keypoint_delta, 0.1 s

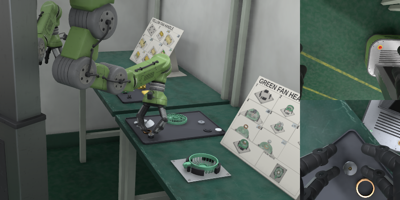R 33 700 1557, -13 91 -40, -96 0 30, 32, tips 19 -25 146, 18 23 146, -18 23 146, -18 -23 146. L -430 589 1997, 0 100 0, 76 0 -64, 126, tips 18 74 147, 18 -74 147, -18 -74 147, -18 74 147. Base. Camera 745, 2 35 94, 100 -5 0

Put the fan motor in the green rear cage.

R500510500496501501505501499t500503499i500496499m500496499r500504499 L500500500 B500500500
